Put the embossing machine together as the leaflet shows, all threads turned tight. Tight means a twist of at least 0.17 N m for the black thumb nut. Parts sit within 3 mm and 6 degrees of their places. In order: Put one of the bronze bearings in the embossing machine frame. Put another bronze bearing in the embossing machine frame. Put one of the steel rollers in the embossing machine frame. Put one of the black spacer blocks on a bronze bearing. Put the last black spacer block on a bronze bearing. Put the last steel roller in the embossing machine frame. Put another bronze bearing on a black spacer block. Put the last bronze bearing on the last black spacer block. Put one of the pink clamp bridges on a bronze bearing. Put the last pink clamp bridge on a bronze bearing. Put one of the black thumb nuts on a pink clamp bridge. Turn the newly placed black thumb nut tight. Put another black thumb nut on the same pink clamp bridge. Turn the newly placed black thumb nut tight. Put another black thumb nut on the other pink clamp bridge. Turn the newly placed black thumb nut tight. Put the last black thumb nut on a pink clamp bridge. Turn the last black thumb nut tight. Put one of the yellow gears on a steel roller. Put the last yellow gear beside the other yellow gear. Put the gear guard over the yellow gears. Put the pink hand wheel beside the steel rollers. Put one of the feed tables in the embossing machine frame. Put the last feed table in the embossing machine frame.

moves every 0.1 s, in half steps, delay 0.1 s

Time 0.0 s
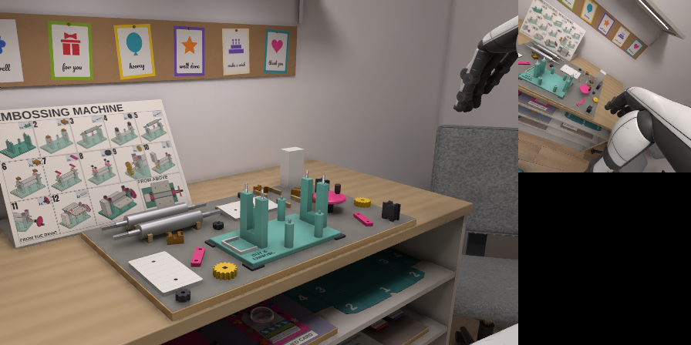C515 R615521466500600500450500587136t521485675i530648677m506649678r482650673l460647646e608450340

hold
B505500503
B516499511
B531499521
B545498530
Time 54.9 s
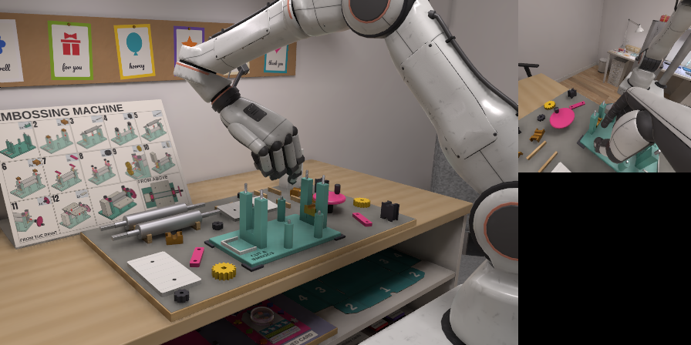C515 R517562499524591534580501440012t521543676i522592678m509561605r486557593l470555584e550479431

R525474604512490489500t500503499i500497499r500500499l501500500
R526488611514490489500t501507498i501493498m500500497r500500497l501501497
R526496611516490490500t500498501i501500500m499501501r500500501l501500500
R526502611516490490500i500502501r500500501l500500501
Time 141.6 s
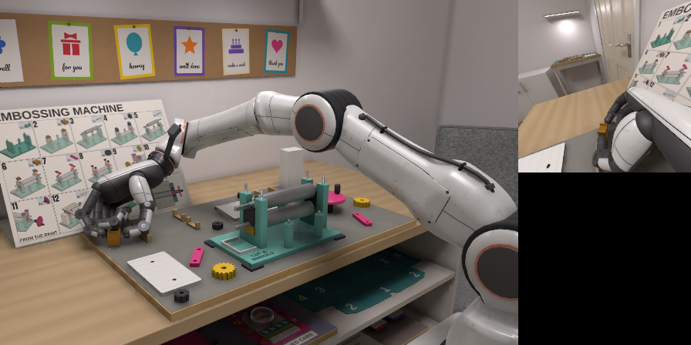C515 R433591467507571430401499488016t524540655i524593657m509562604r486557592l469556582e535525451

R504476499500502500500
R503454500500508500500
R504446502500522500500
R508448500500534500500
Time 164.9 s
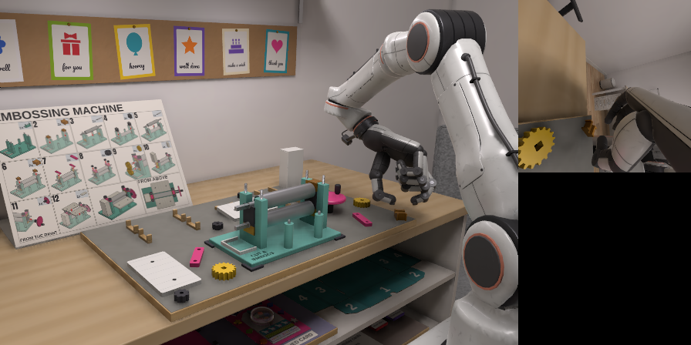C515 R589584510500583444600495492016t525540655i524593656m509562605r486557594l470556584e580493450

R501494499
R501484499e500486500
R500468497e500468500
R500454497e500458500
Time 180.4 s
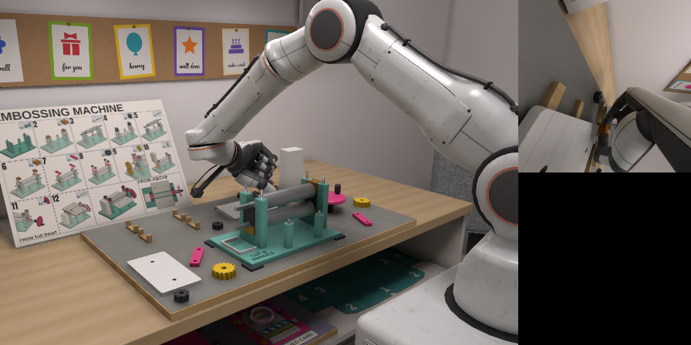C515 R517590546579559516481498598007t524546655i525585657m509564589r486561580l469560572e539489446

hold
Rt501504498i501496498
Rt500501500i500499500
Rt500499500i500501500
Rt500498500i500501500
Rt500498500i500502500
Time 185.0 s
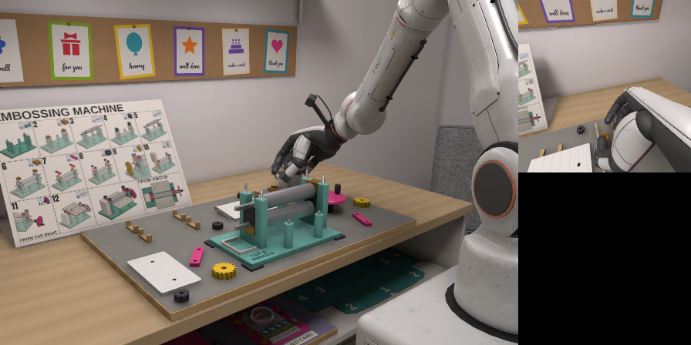C515 R515580545437577489483501599016t524540655i524593657m509561605r486557593l470555584e582464445

R500512497498500510500
hold
R501498499
hold
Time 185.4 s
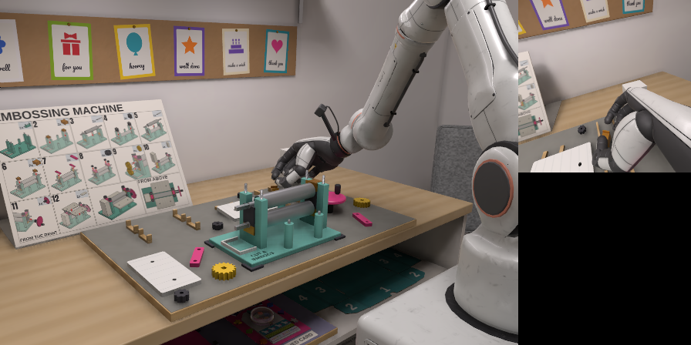C515 R515583545430571488483500599016t524540655i524593657m509561605r486557593l470555584e583467450

hold
hold
R499498496
hold
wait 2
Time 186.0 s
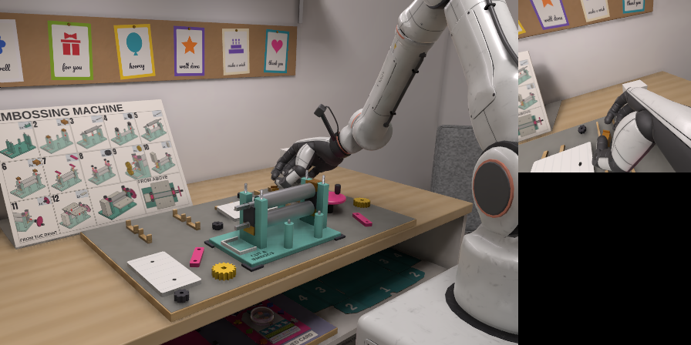C515 R514583545430571488483501599016t524540655i524593657m509561605r486557593l470555584e583467450

R503516497500498500500
R503534497
R501538499500498500500
R501532499
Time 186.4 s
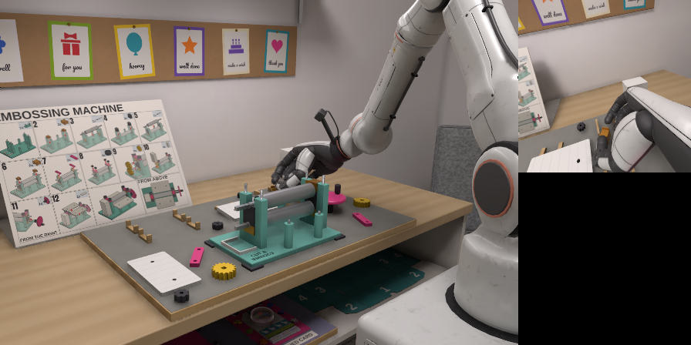C515 R515587545431571487482501598016t524540655i524593657m509561605r486557593l470555584e583469452

R501516499
hold
hold
R500500497t500503500i500496500
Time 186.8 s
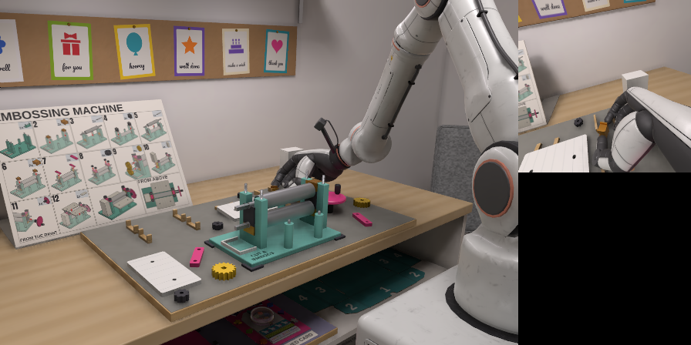C515 R515591545431571487482500598016t524540655i524593657m509561605r486557593l470555584e582471454

Rt500505500i501494500
Ri501494499
Rt500503500i501494499
Ri501494500
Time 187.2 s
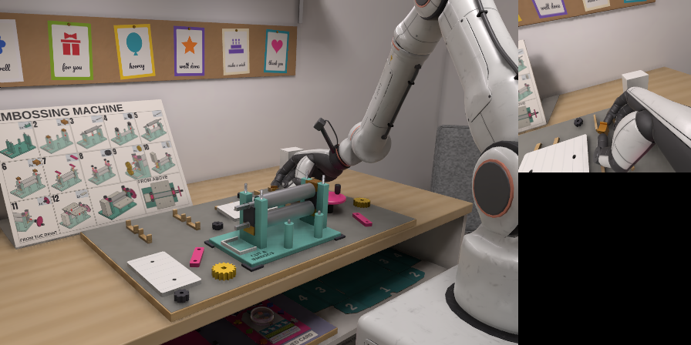C515 R515592545431571487482500598009t524545655i525588657m509561605r486557593l470555584e582471454

Rt500502500i500499500
Rt500499499i500498499m500501499
Rt500502498i500496497m500500496r500500497l500501497
Rt501504497i501494496m500500495r500500496l501500496
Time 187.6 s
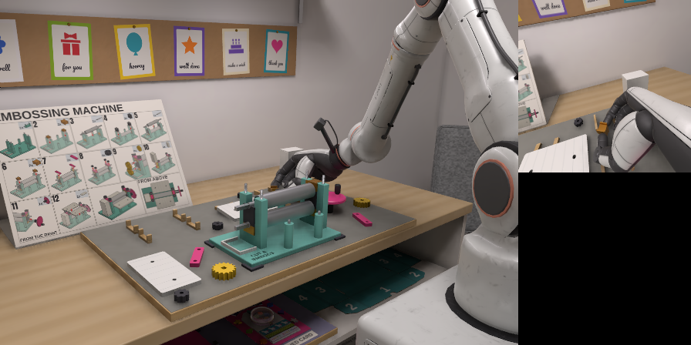C515 R515592545431571487482500598008t524544655i525587657m509562605r486557593l470555584e582471454

Ri501495497m500500495r500500496l501501496
Rt501507498i501494498m500500495r500500496l501501496
Rm500500496r499500496
Rm500500496r499500496l500500497
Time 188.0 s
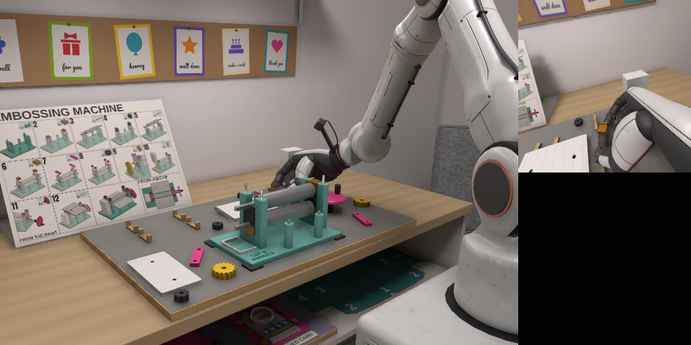C515 R515592545431571487481500598007t525545654i525585656m509562598r486557588l471557579e582471455

R500494497m500500496r500501496l500501497
R500472497500504497500m500500496r500501496l500501497
R499446499502506493500t500505498m500500496r500501496l500501497
R497424497502510484500m500501496r499501497l500501497
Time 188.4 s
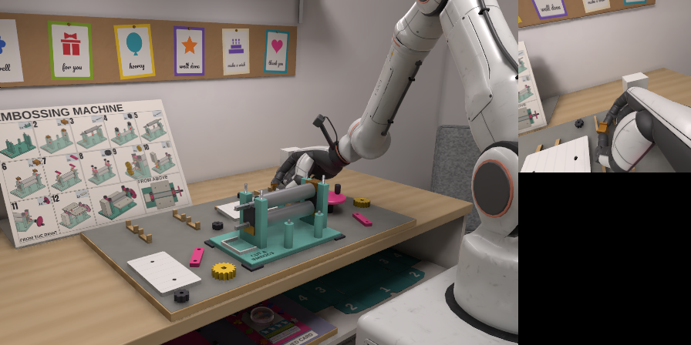C515 R515588545432572488483501599007t525545654i525585656m509562593r486558583l470558575e582470453

R497416494502514479500t501506498
R494420494502514479500m500502498r500502498l500501498
R497436497502512482500
R497450500502508484500
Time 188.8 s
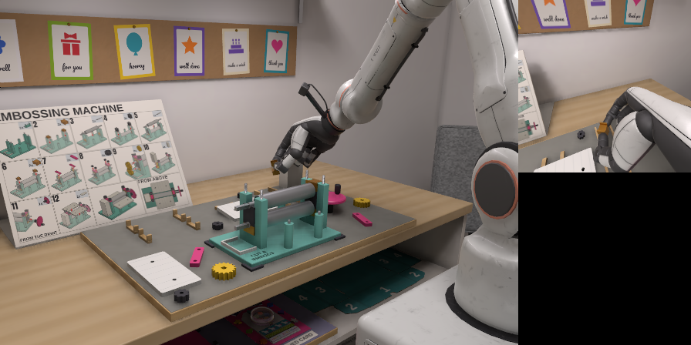C515 R515572544442581495493501600007t524545654i525585656m509563589r486559580l469559573e582460438

R499458499502506487500r499502499
R499466499502504490500
R499470499500504492500
R500472497499506493500
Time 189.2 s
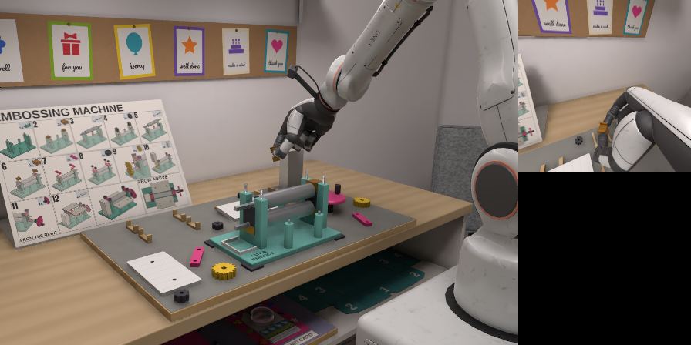C515 R514564545449586499498500600008t525545654i525585656m509564589r486561579l469559572e582456431

R500470497500506492500
R500472497500504492500
R499472499500504492500
R499470499500506492500
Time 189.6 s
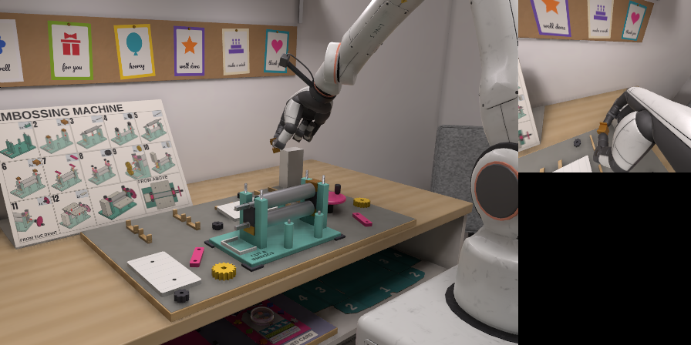C515 R514558545454589501502500600008t525545654i525585656m509564589r486561579l469559572e582454427

R499468496500506492500
R500464494499506490500
R499456493499508487500
R496448487499510484500
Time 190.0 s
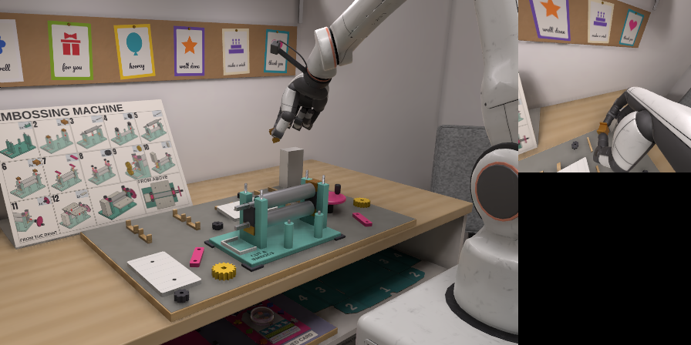C515 R514551544460592503507500600008t525545654i525585656m509564589r486561579l469559572e582453423

R495438480498512480500
R492430466496514476500
R488428450495516474500
R486434433495518472500
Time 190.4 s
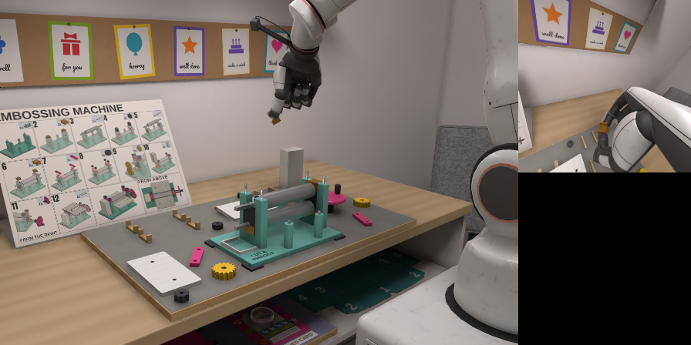C515 R513538539475597504517500598008t525545654i525585656m509564589r486561579l469559572e581452418

R485446420491518470500
R482460412491518470500
R482474409488518470500
R481486402485518470500
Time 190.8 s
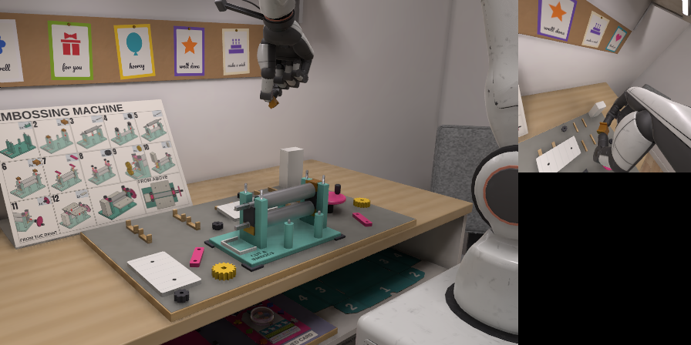C515 R511527522496600503532499595008t525545654i525585656m509564589r486561579l469559572e579451412

R481496399484518471500
R482502398482518470500
R482506398479520470500
R479512398478520471500
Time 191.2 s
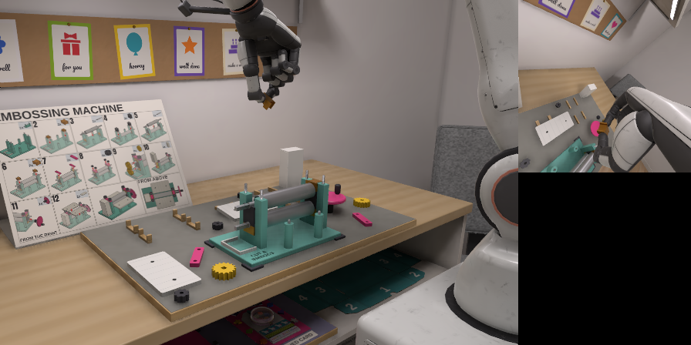C515 R508525500516598493546498589008t525545654i525585656m509564589r486561579l469559572e572452412

R481520396478520471500
R482534395477522470500
R482552401474522470500
R486580425469524471500
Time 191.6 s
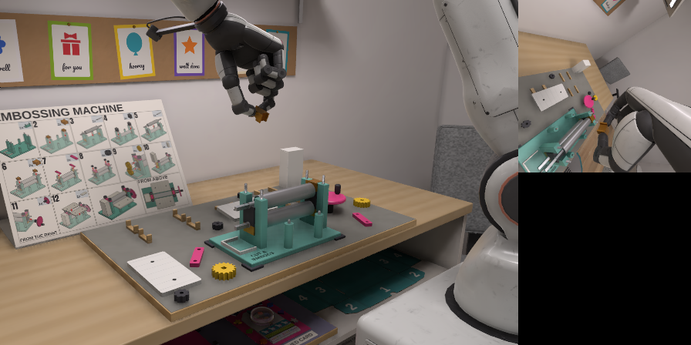C515 R504530477534591477560498580008t525545654i525585656m509564589r486561579l469559572e560457414

R491606450469524471500
R498618477469524474500
R500612494471522478500
R504590502478516485500
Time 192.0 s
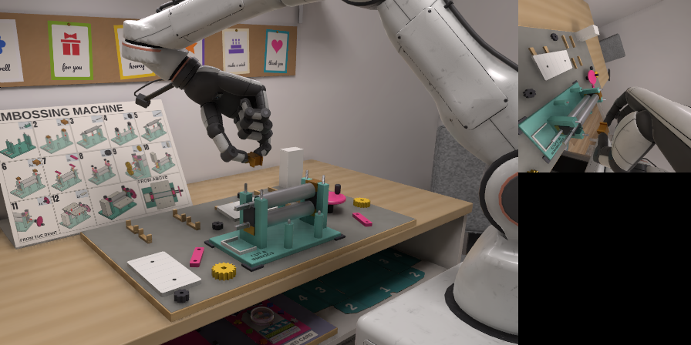C515 R503551467545576454573499569008t525545654i525585656m509564589r486561579l469559572e543469423

R506562500487508493500
R504528499
R503506500
hold
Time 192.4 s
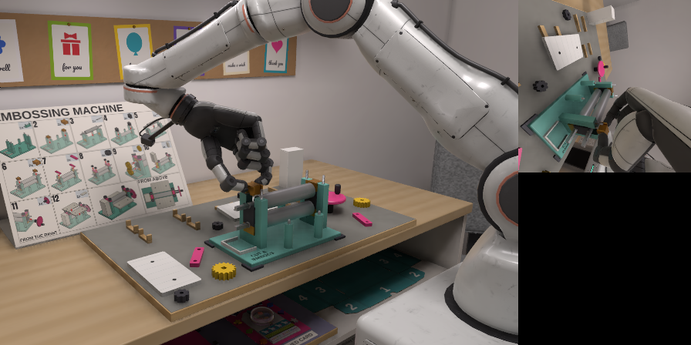C515 R503563467547569445576500565008t525545654i525585656m509564589r486561579l469559572e535479430

Rt500504499i501495498
Rt500502500i501497499m500500501r500500501l500500501
Rm500499502r500499502l501499502
Rm500499503r500499503l501499503
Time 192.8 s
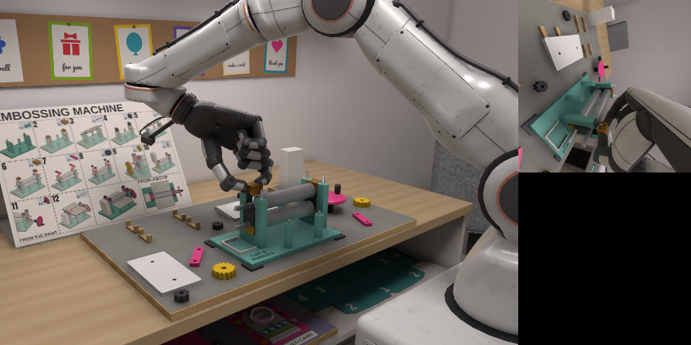C515 R503563467546570445576500564008t525545655i526585657m509564590r486561580l469559572e536479430

R504498502t500503499m500499503
hold
hold
hold
R503498500499502499500
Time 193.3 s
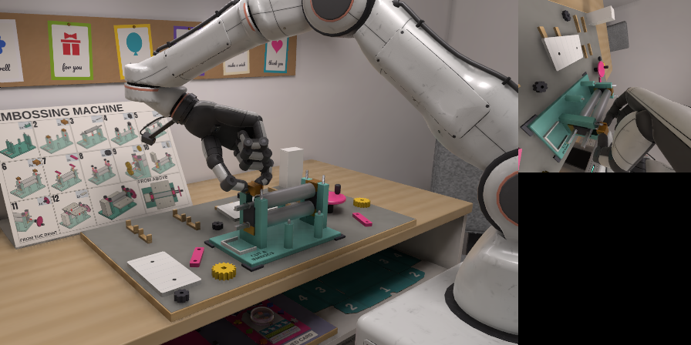C515 R503563467546570445576500564008t525545655i526585657m509563593r486560583l469558575e536479430

R504500502497502497500
R504504502497502497500
R503508500
R501510499
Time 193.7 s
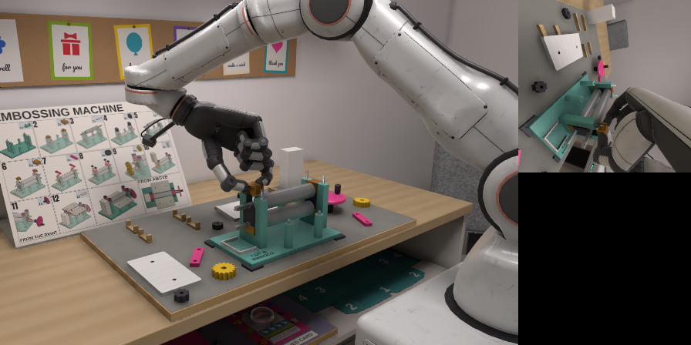C515 R504563468547568444577500564008t525545655i526585657m509563593r486560583l469558575e535480431

R503510497
R504506499
hold
Rm500500501
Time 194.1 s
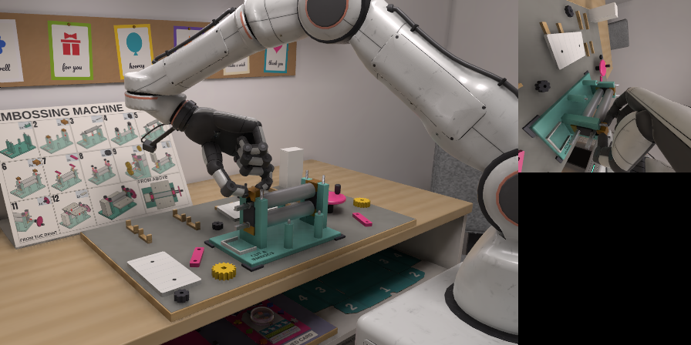C515 R504565467547568443577500563008t525545655i526585657m509563593r486560583l469558575e534481431

Rt500504498i500496498m501500500
Rt500505498i500495498m500501498r500500498l501500499
Rt500502499i500498499m500500499r500500499l500500499
Rt500500501i501500500m499500500r500500501l500500501
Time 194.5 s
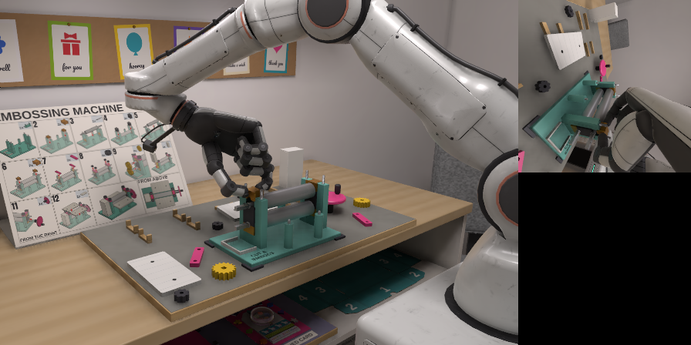C515 R504565467547568443577500563008t524545654i525585657m509563593r486560582l469558575e534481431

Rt500499500i500501500r500500501l500500501
Rt500498500i500502500m500500501
Rt500497500i500502500
Rt500497500i500503500
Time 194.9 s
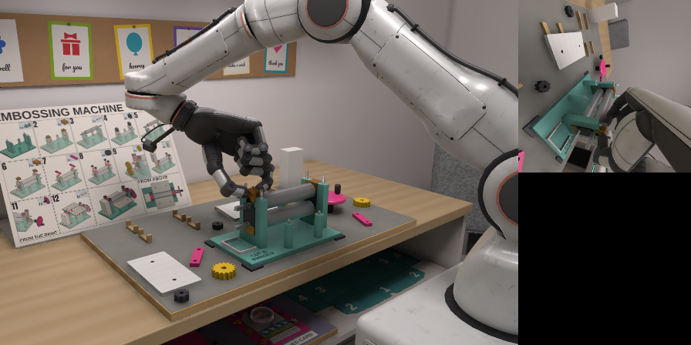C515 R504565467547568443577500563010t524543655i525587657m508563593r486560583l469558575e534481431

Rt500496500i499506500m500499505r500499503l501498503
Rt500498500m500499508r500501505l501498505
Rm500500508r500501505l500500505
Rm500500507r500501504l500500504
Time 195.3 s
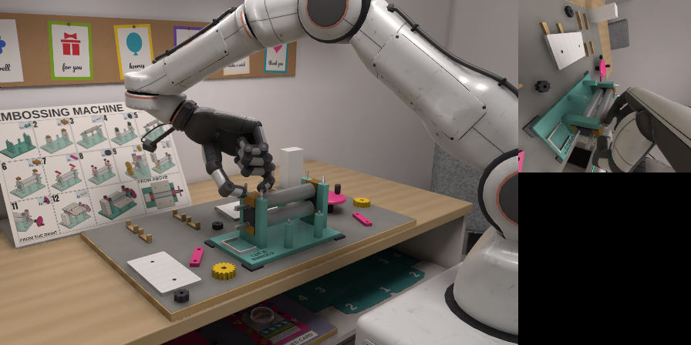C515 R504565467547568444577500563016t524540655i525592657m509562598r486559586l469557578e534481431

Rt500501500
Rr500499502l501500502
Rm500500502r500499502l501500502
Rm500500501
R501486499501502501500t500501499i500498499r500498503l501499502
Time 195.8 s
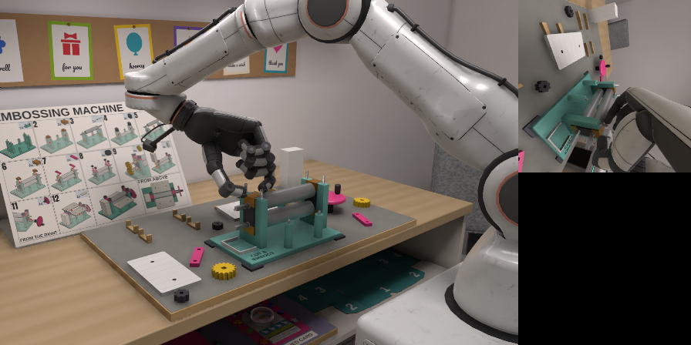C515 R504565467547568444577500563016t524540655i524593657m509562605r486560590l469557582e534481431

R500468497507506504500t500504498i500496498m500500498r500498500l501499500
R490462493514514509500t500501499i500498499m500501500r500498502l500499501
R471474484521522513500t500503499i500497499m500500498r500499499l500500499
R457486475527526516500t501505499i501495499m500500495r500500496l501500496
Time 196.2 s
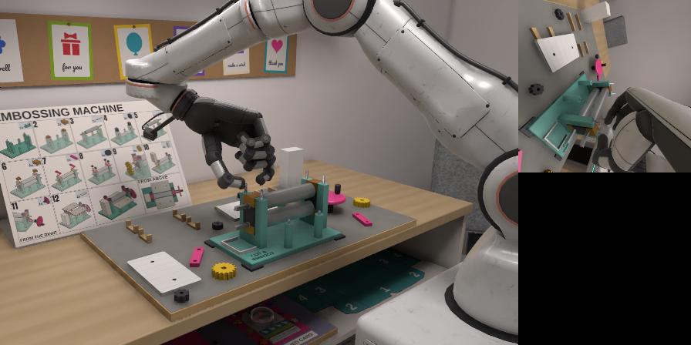C515 R502560467541573445581499559012t524543654i525591656m509562604r486557592l470556584e536478430

R454492472529528516500i501494498m500500495l501501496
R453494471531528515500t500498501i500502501m500500503r500500503l500500502
R450496471532530513500m500500503r500500503l500500503
R451502472532530511500m500500503r500500503
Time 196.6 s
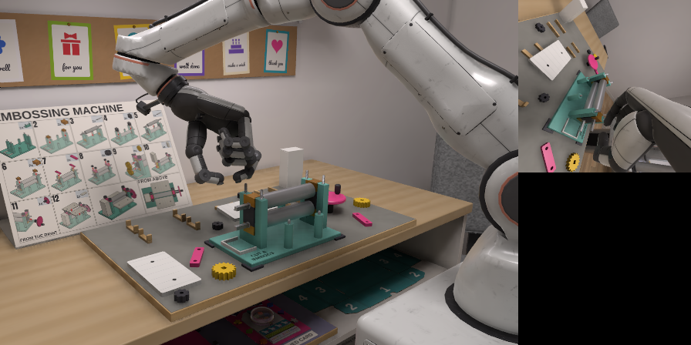C515 R490559462522588457591498541007t525546653i525587655m509561600r486557590l470556581e537475425

R454508472532528511500m500500502r500500501l500500501
R462520475531526509500
R476532481530526508500
R489542488528524503500
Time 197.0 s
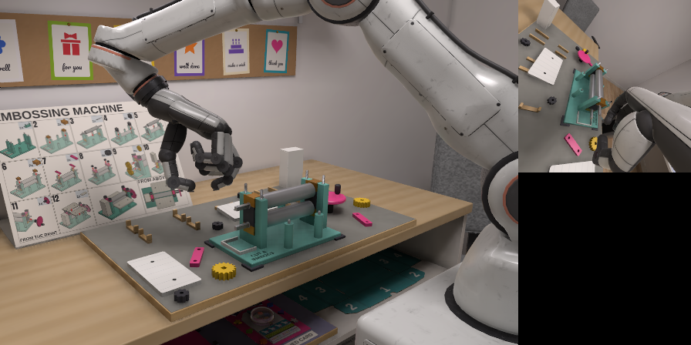C515 R479563457508597477598497520013t525542654i525591656m509561605r486557593l469556584e535475421

R499542493527522502500
R503542494523518503500
R503538497514512503500
R504528499507508502500
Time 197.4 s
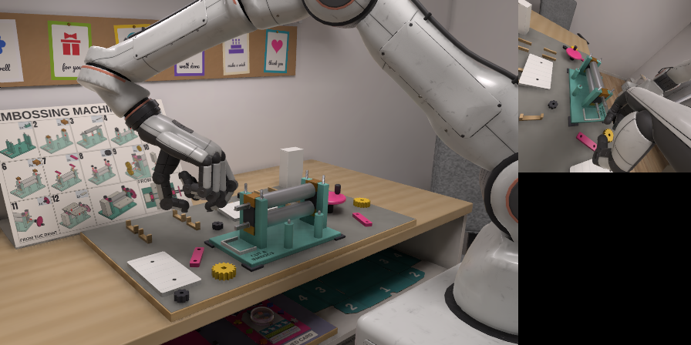C515 R477573456504600497600496503013t525542654i525591656m509561605r486557593l469556584e533476418

R504512499
R503500500
hold
R503498500500500500500
